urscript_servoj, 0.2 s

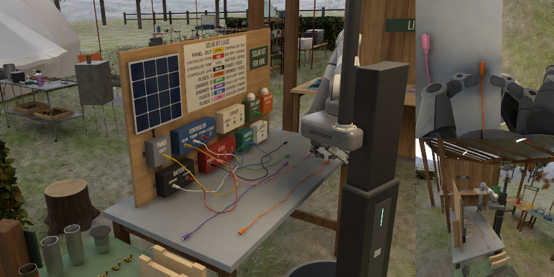R joints 56 61 27 141 68 -65 91, 311 -232 36, 2 -43 -90, -96 -27 11, 21, tips 0 -23 158, 30 125 157, 0 21 160, -30 125 157. Torso joints 897. Base. Camera -923 1364 851, 78 -53 -33, -57 -82 -4
servoj([0.9858, 1.0652, 0.4651, 2.4631, 1.1830, -1.1300, 1.5837])
rq_move(220)
set_thumb([0.000, -0.023, 0.158])
set_index([0.030, 0.125, 0.157])
set_middle([0.000, 0.021, 0.160])
set_ring([-0.030, 0.125, 0.157])
set_torso([0.897])
set_base([0.000, 0.000, 0.0000])

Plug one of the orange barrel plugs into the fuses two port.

servoj([0.9821, 1.0998, 0.4476, 2.4400, 1.1571, -1.1405, 1.6000])
set_middle([0.000, 0.022, 0.160])
set_ring([-0.030, 0.126, 0.157])
set_base([0.000, 0.000, -0.0002])
